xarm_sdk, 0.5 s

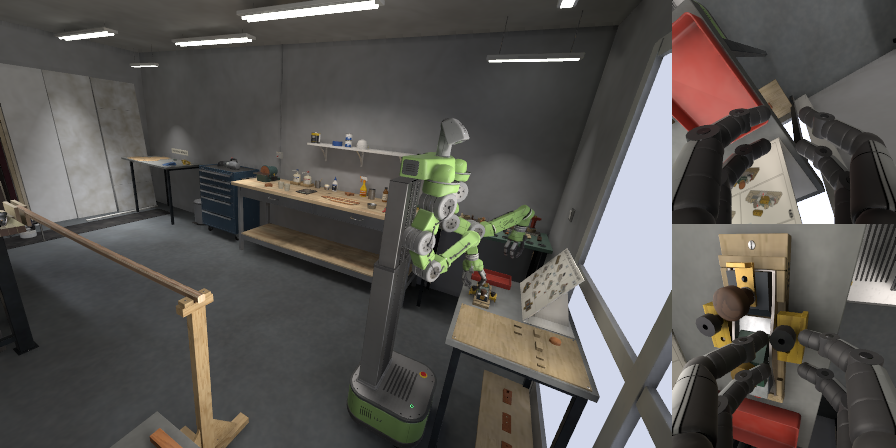R 288 108 54, 26 13 -96, -96 -5 -27, 27, tips 18 -22 147, 18 21 146, -18 21 146, -18 -22 146. L 441 475 135, 0 0 -100, 54 84 0, 26, tips 18 21 146, 18 -21 147, -18 -21 147, -18 21 147. Base. Camera 278 -1432 766, -44 84 -32, 87 49 8
right.set_servo_cartesian([288.2, 107.5, 54.2, -164.2, 6.7, -85.2])
right.set_gripper_position(183)
right.move_thumb(18.1, -21.8, 146.8)
right.move_index(18.4, 21.3, 146.3)
right.move_middle(-18.4, 21.2, 146.5)
right.move_ring(-18.4, -21.5, 146.5)
left.set_servo_cartesian([441.1, 475.4, 135.0, -179.7, 0.0, 147.0])
left.set_gripper_position(173)
left.move_thumb(18.4, 21.0, 146.3)
left.move_index(18.4, -20.6, 146.7)
left.move_middle(-18.4, -20.6, 146.7)
left.move_ring(-18.4, 20.6, 146.7)
base.move(0.0, 0.0, 0.0)

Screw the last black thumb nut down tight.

right.set_servo_cartesian([274.7, 97.6, 51.1, -174.0, -6.7, -23.5])
right.move_thumb(18.1, -21.6, 146.8)
right.move_index(18.4, 21.4, 146.2)
right.move_middle(-18.4, 20.9, 146.2)
right.move_ring(-18.4, -21.2, 146.6)
left.set_servo_cartesian([441.3, 475.5, 134.8, -179.8, -0.1, 147.0])
left.set_gripper_position(172)
left.move_thumb(18.4, 21.1, 146.3)
left.move_index(18.4, -21.0, 146.8)
left.move_middle(-18.4, -21.0, 146.8)
left.move_ring(-18.4, 20.9, 146.8)
base.move(-0.1, 0.0, 0.0)
